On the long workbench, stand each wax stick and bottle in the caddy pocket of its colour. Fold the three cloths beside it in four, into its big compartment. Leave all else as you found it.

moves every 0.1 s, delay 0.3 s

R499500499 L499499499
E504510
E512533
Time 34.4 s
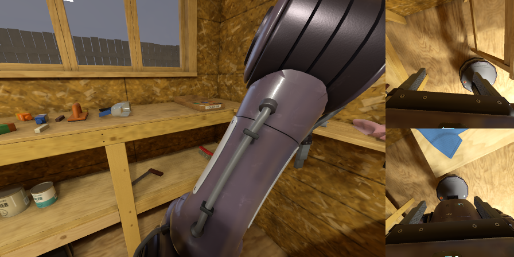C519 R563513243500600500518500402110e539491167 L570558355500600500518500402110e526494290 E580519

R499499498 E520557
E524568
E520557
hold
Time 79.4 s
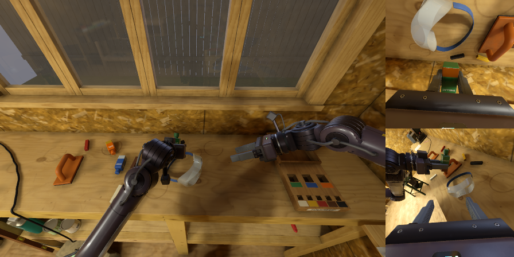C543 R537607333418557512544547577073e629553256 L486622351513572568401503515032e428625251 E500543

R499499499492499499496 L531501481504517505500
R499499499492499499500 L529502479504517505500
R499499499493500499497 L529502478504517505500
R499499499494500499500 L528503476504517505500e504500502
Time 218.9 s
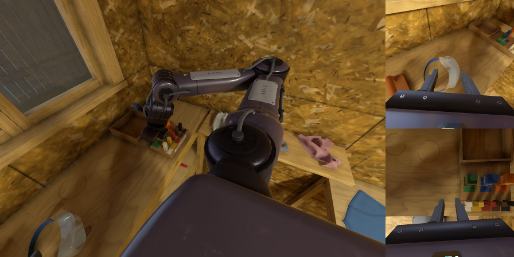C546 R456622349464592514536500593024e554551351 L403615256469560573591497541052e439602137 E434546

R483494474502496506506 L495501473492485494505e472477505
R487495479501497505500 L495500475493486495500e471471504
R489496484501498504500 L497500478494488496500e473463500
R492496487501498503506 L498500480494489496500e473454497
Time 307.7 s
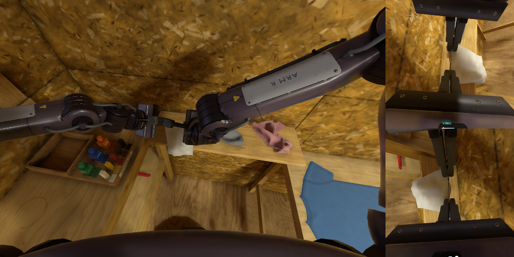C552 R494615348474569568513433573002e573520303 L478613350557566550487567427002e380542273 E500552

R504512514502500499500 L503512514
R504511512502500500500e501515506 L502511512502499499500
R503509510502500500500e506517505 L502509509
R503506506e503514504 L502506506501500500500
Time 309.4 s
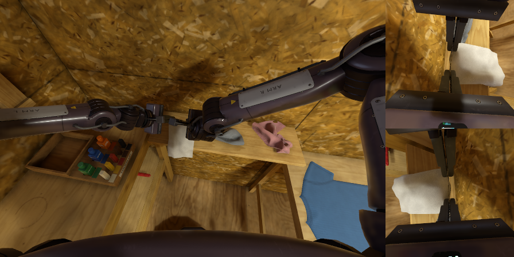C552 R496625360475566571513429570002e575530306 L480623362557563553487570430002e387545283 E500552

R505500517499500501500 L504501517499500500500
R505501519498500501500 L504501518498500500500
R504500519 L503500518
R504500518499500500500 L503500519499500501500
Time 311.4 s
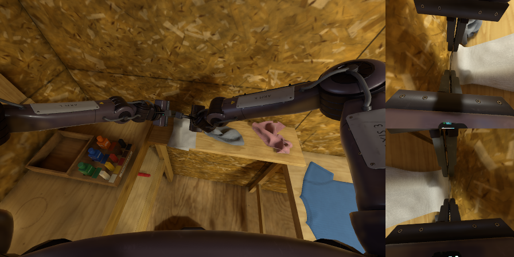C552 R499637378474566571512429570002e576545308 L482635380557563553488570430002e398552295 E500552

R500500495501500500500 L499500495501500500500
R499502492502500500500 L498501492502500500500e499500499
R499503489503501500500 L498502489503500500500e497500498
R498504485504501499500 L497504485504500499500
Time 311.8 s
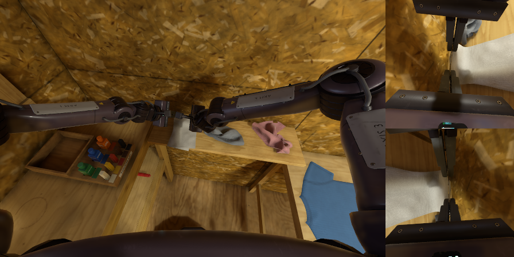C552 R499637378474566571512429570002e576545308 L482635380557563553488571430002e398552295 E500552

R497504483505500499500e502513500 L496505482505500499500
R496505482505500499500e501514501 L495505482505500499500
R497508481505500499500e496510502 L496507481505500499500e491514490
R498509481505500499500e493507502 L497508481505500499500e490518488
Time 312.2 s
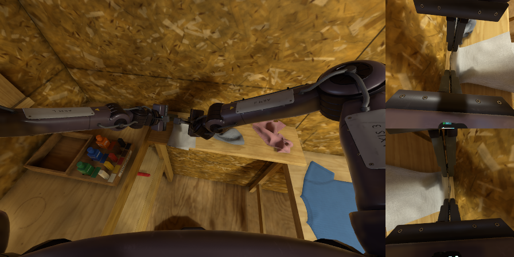C552 R497637373475562574512426566002e576545308 L481636375558559556488574434002e395552292 E500552

R497508482504500499500 L496508482504500499500e492513490
R497509482504500499500 L496509482504500500500
R498509482504500499500 L497509482504500500500
R498509483504500500500 L498509483504500499500
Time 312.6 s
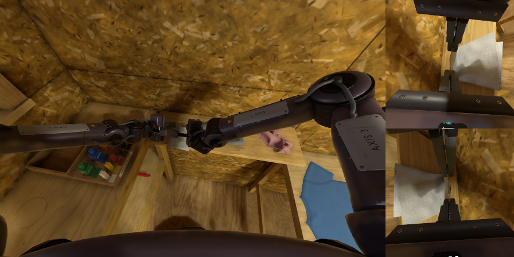C552 R496642365476557579511421561002e576550309 L479640367559555560489579439002e390557287 E500552

R499509484503500500500 L498509483504500499500
R498509484503500499500 L497508484503500500500e495515489
R498508485 L498508486503500500500e495512490
R499507488502500500500 L498507487
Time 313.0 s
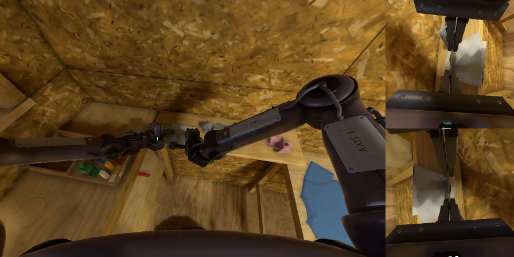C552 R494646358476553582510418556002e572553310 L478644360559550563490582444002e387561283 E500552

R500505490502500500500 L499505490502500499500
R501503493 L500504493
R501502496501501500500 L500502496501500500500
R501501497
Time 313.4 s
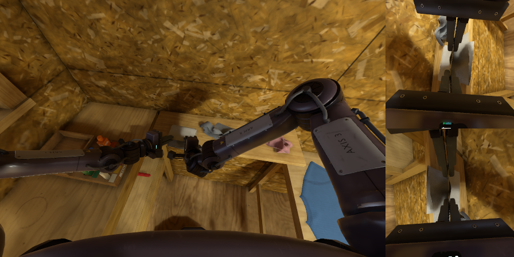C551 R493650352476550583509416553002e568556310 L476648354559548565490584447002e386565280 E500552

L500499498
hold
hold
R501502497501500500500 L501503499501500500500
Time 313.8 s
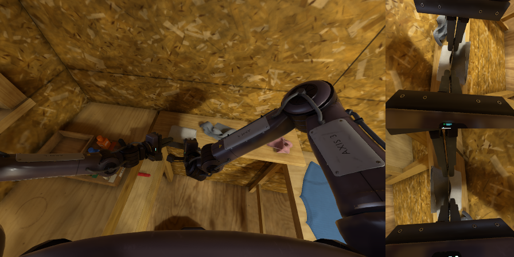C552 R493651351477549584510415552002e566557310 L476649353559547565490585448002e385567279 E500552

R501505496502500500500 L501507500502500500500
R501506496503500499500 L501507500503500500500
R501504496 L501505500
R501502497501500500500
L501500499501499500500
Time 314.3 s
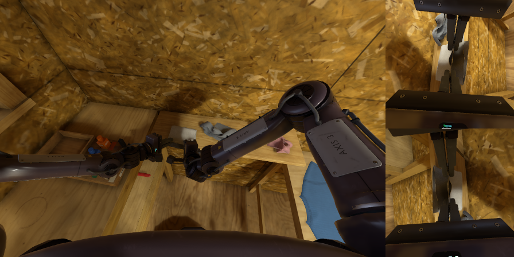C551 R492652350477548585510415551002e564557311 L476651353560546566490585449002e386568279 E500552

hold
hold
R501497498500500500516 L501496499500500500516
R501495499 L500494499
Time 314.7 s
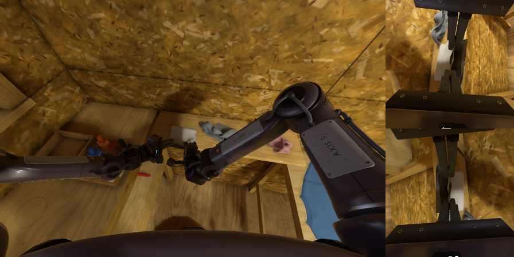C552 R492653350477546586509413549002e562558311 L476653353559545567491586450002e387570280 E500552

R501496499
hold
L501499499
hold
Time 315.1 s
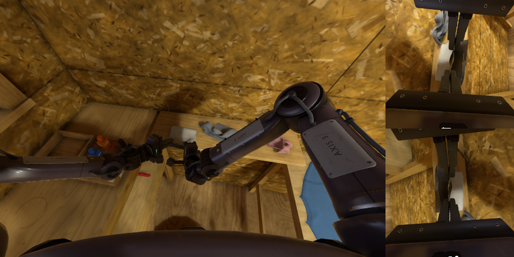C552 R492653350477547586509414549002e563558311 L476652353559545567491586450002e386569279 E500552

hold
hold
hold
hold
R501498500
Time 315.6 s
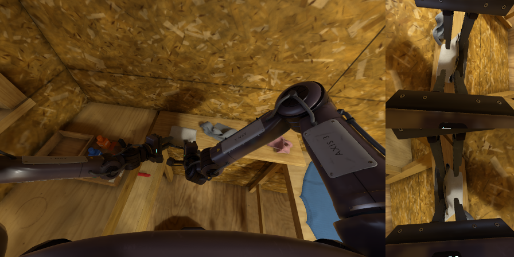C551 R492652350477547586509414549018e563558311 L476651353559545567491586450018e386569279 E500552

hold
R501499499
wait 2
R500499497 L500499497
R500498494 L500498494
R499496489 L499496489
R500494485 L499494485
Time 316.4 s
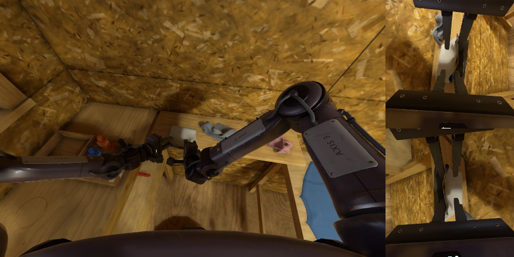C551 R492652350477547586509414549018e563558311 L476651353559545567491586450018e386569279 E500552

R501491482 L499491482
R504487480 L499487481e490497485
R514481482 L501481484e490495485
R524476486 L504476488
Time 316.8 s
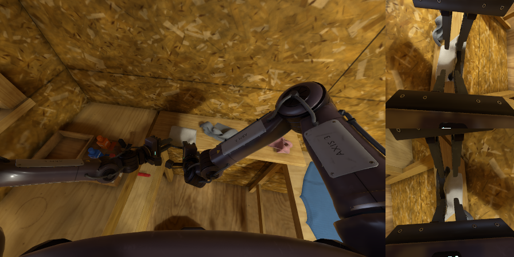C552 R492651346477547585509414550018e564558310 L475650349559545567491586450018e384568277 E500552

R532475490 L508473493
R535477493499499500500 L509475495499500500500
R522486496 L506485497
R507495498e512498498
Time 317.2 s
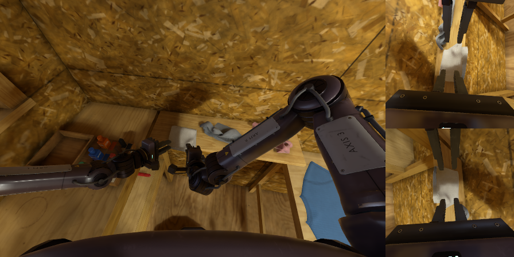C551 R497643338477547586509414549018e570552310 L475642343559545567491586450018e380565270 E500552

Re513511498
Re511511499
Re510512499
Re510513499
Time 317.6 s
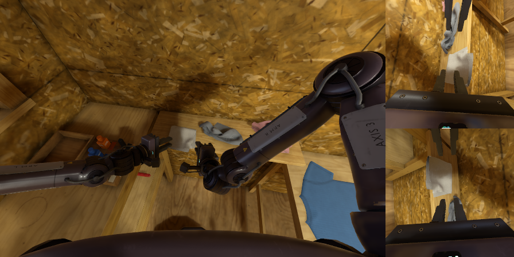C551 R506636337476548585508414551018e576543309 L477636342559545567491586450018e378563269 E500552

Re509513498
Re509514497
Re510516496
Re511518495
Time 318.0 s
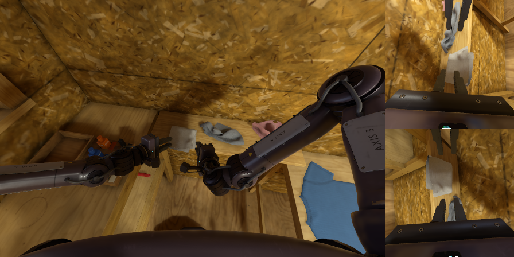C551 R506637337477548585508414551018e581548308 L477636342559545567491586450018e378563268 E500552

R501499499e512520494
Re512520493
Re513522491
Re514525489
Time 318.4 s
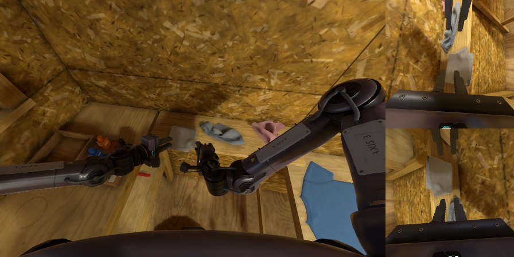C551 R506637337477548585508414551018e584554306 L477636342559545567491586450018e378563268 E500552

Re514526488
Re514526486
Re514527484
Re514527482
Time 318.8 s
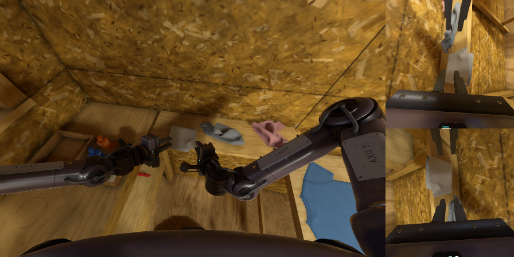C551 R506636337477548585508414551018e589564303 L477636342559545567491586450018e378563268 E500552

Re513528480
Re512527479
Re510527478
Re509526476
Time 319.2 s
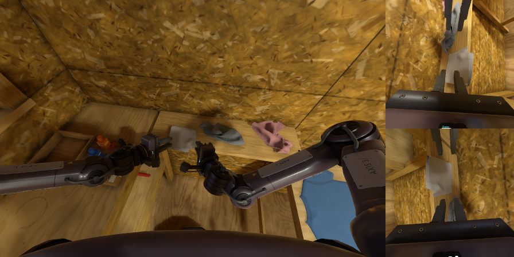C551 R506637337477548585508414551018e595575297 L477636342559545567491586450018e378563269 E500552

Re507525475
Re506524475
Re504523475
Re502522474
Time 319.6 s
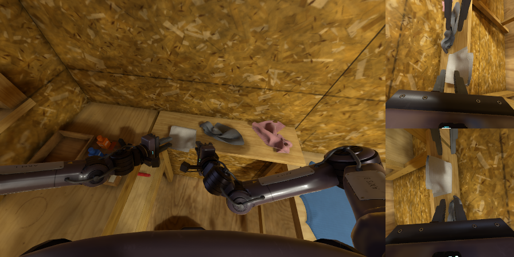C551 R506637337477548585508414551018e599587287 L477636342559545567491586450018e378563269 E500552

Re501522473
R511498499499500500532e511510474 L505497499499499501532
R530493501497499501500 L513492501496498502500
R545490503495497501500 L520489503494497503500
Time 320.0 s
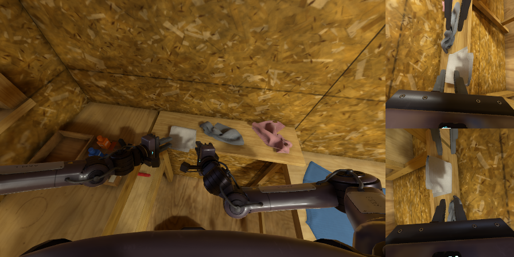C551 R506637337477548585508414551018e601598276 L477636342559545567491586450018e378563269 E500552

R552491504493496501500 L523489503494496503500
R552493504492496501500 L523490503494496503500
R551494504492496501500 L522491503493497504500
R550494503492497500500 L520491503493497504500
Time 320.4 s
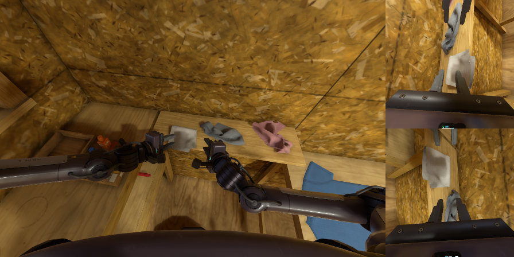C551 R518634338475551582507416554037e614593264 L482633343556550566490583445032e381562273 E500552

R548494503492497500500 L519491503493496503500e521491528
R544494503493497500500 L518491502494496503500
R538495503494497500500 L515492501495497503500
R528496502496498500500 L511495500496498502500
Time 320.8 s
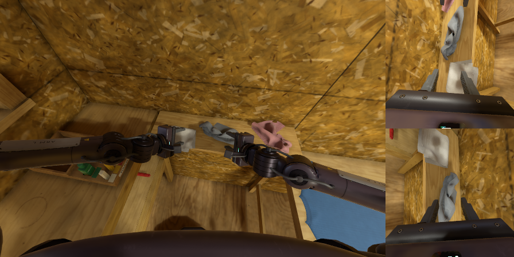C551 R540631341470560574505423564050e628570252 L491629345550559563489576436050e386561283 E500552

R517497501498499500500 L507497500497499501500
R507498500 L503498500
R501498499
R499499499500500500500
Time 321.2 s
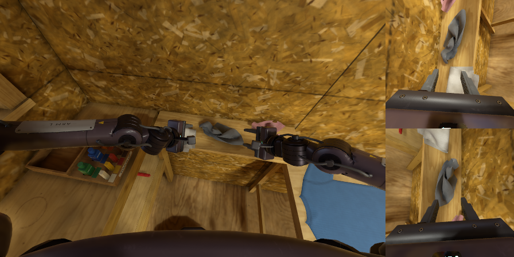C551 R557629342467566567503429571050e631557244 L498626346544566560490571430050e393558292 E500552

hold
hold
hold
hold
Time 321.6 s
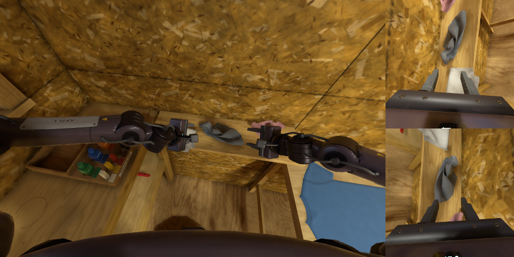C551 R559629342467567567503430571050e632556243 L500626346544567560490570429050e395557293 E500552

R498500499 L498500499
R497499499
R498499499
hold
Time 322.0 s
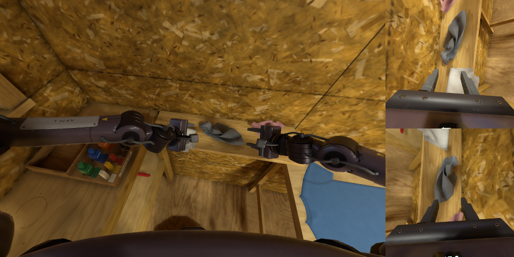C551 R559629342467567567503430571050e631556243 L500626346544567560490570429050e395557293 E500552

hold
R499500499500498500480
R500500500501497500500
R501501501502495499500
R501502502503491499500
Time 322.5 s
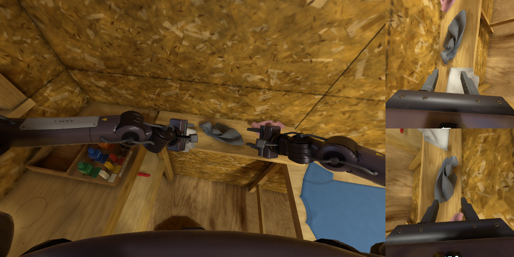C551 R559629343467567567503430571050e631556243 L499626346544567560490570429050e395558293 E500552

R501503503504488500500
R502504504505486500500
R503505504506484499500
R503505505506483499500
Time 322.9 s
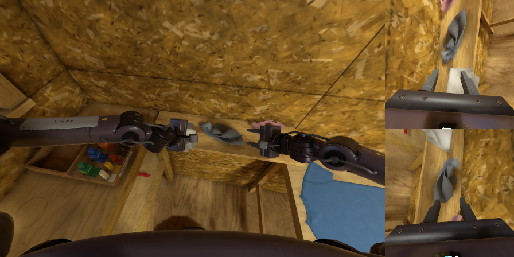C551 R560630344461565565496428569037e631556243 L499626346544567560490570429050e395558293 E500552

R503505505506483499500
R503504505506483499500
R503504504506483499500
R503505504506483499500
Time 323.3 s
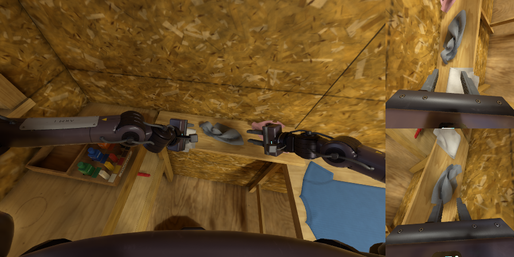C551 R561632346447561559480423560030e631558244 L499626346544567560490570429050e395558293 E500552

R503505504506483499500
R503505504506483499500
R503506504506484499500
R503507504505484499500
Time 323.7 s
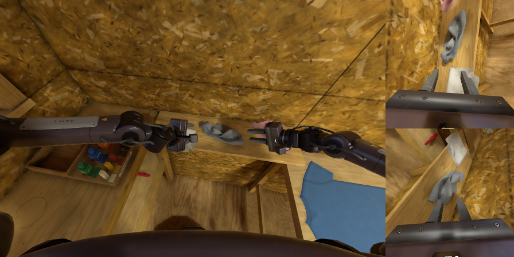C551 R563635349433556548464418545030e630562248 L499626346544567560490570429050e395557293 E500552

R502509504505486499500
R500511505504489499500
R499515504502493499500e490508520
R498516504502496499500e491507518
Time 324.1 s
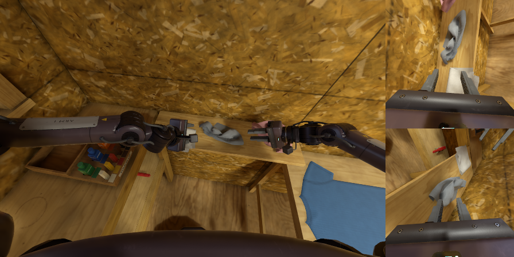C551 R565638351423553535454416527030e627568255 L499626346544567560490570429050e394557293 E500552

R497515503501498499500
R497512503
R498508502
R498505500
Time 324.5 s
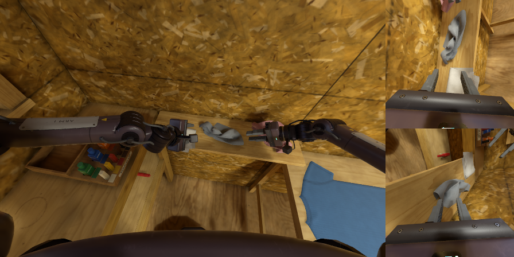C552 R565645353419553527450415517030e624571263 L499626346544567560490570429050e394558292 E500552

hold
hold
hold
hold
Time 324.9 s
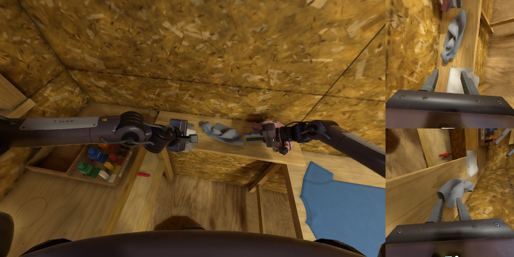C552 R564649355419553527450415517030e622574266 L499626346544567560490570429050e395558292 E500552

hold
R498498499
hold
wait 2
R495503498
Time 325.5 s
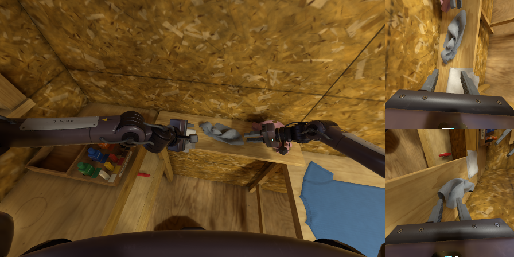C551 R564649355420553527450415517030e622574266 L499626346544567560490570429050e395558292 E500552

R491506498
R489507499
R490506501
R491504502
R491502501
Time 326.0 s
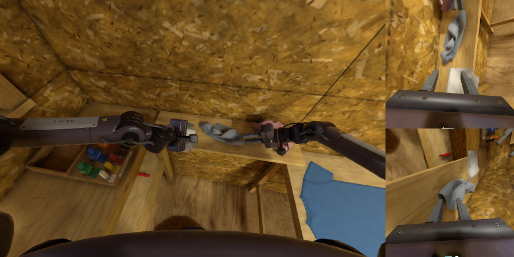C551 R562651355420553527450415517030e621575266 L499626346544567560490570429050e394558292 E500552

R492501501
R493501500
R495501500
R496501499
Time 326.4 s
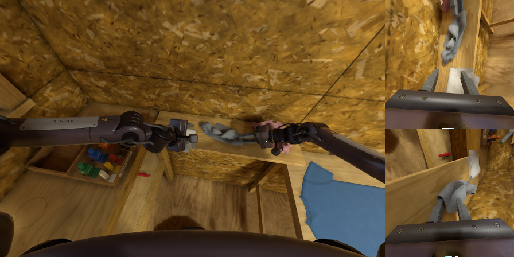C552 R559653356420553527450415517030e620576268 L499626346544567560490570429050e395558292 E500552

R497502499
hold
hold
hold
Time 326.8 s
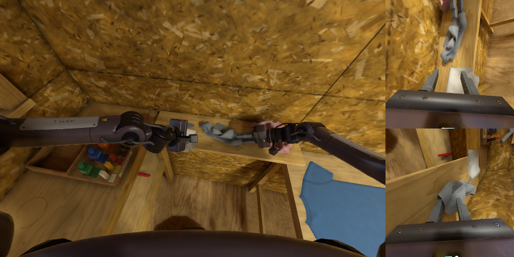C551 R557653357420553527450415517030e619577269 L499626346544567560490570429050e395558293 E500552

hold
hold
R499501498500500500470
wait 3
R499499499
R499498499
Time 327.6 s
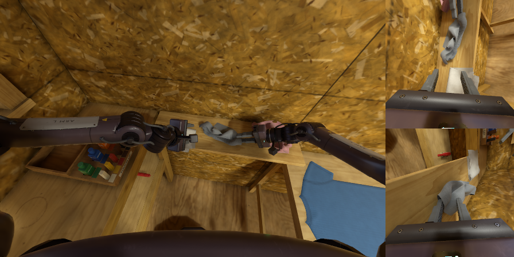C551 R557653357419552527450415517030e619577269 L499626346544567560490570429050e395558293 E500552

hold
hold
hold
hold
